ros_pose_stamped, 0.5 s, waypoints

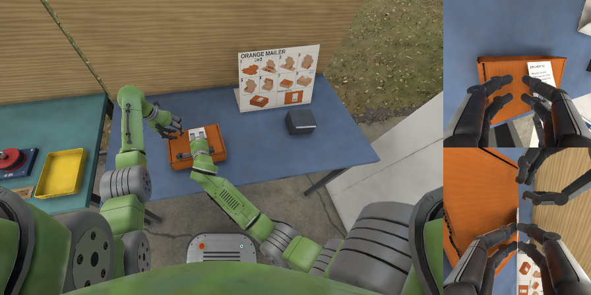R 537 105 912, 83 19 -52, 50 12 86, 0, tips 18 -5 146, 18 6 146, -18 6 146, -18 -6 145. L 571 200 911, 10 -41 -91, 21 -88 42, 14, tips 18 15 147, 18 -15 147, -18 -15 147, -18 15 147. Base. Head 0 60. Camera 99 3 1597, 50 0 -87, 0 -100 0
right_pose: {position: {x: 0.5365, y: 0.1049, z: 0.9122}, orientation: {x: 0.541, y: 0.683, z: 0.383, w: 0.308}}
right_gripper: {position: 0.0000}
right_thumb: {thumb_x: 0.0184, thumb_y: -0.0051, thumb_z: 0.1455}
right_index: {index_x: 0.0184, index_y: 0.0064, index_z: 0.1461}
right_middle: {middle_x: -0.0184, middle_y: 0.0063, middle_z: 0.1458}
right_ring: {ring_x: -0.0184, ring_y: -0.0056, ring_z: 0.1454}
left_pose: {position: {x: 0.5710, y: 0.1998, z: 0.9113}, orientation: {x: 0.970, y: 0.116, z: 0.025, w: 0.214}}
left_gripper: {position: 0.0145}
left_thumb: {thumb_x: 0.0183, thumb_y: 0.0153, thumb_z: 0.1470}
left_index: {index_x: 0.0184, index_y: -0.0152, index_z: 0.1469}
left_middle: {middle_x: -0.0184, middle_y: -0.0148, middle_z: 0.1469}
left_ring: {ring_x: -0.0184, ring_y: 0.0150, ring_z: 0.1469}
base: {forward: 0.0000, left: 0.0000, turn_left: 0.000}
head: {pan: 0.000, tilt: 1.048}

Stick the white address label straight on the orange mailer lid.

right_pose: {position: {x: 0.5304, y: 0.1022, z: 0.8860}, orientation: {x: 0.580, y: 0.730, z: 0.282, w: 0.227}}
right_thumb: {thumb_x: 0.0184, thumb_y: 0.0021, thumb_z: 0.1423}
right_index: {index_x: 0.0184, index_y: -0.0067, index_z: 0.1391}
right_middle: {middle_x: -0.0184, middle_y: -0.0048, middle_z: 0.1407}
right_ring: {ring_x: -0.0184, ring_y: 0.0026, ring_z: 0.1423}
left_pose: {position: {x: 0.5970, y: 0.1191, z: 0.8888}, orientation: {x: 0.969, y: 0.110, z: 0.024, w: 0.218}}
left_thumb: {thumb_x: 0.0183, thumb_y: 0.0150, thumb_z: 0.1471}
left_index: {index_x: 0.0184, index_y: -0.0155, index_z: 0.1470}
left_ring: {ring_x: -0.0184, ring_y: 0.0149, ring_z: 0.1470}
base: {forward: 0.0001, left: 0.0000, turn_left: 0.000}
head: {pan: 0.002, tilt: 1.047}
